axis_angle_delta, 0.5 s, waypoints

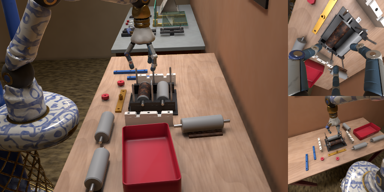R 445 265 179, 1 -2 -100, 87 50 0, 83, tips 0 -49 147, 43 25 147, -43 25 147. Base. Camera 934 -811 627, -38 81 -44, 92 39 -6

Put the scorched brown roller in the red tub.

position: -0.7 1.6 -9.7; rotation: 0.13 0.04 -0.99 9.8; gripper: 8.3; thumb: 0.0 0.0 0.0; index: 0.0 -0.1 0.0; middle: 0.0 0.0 0.0
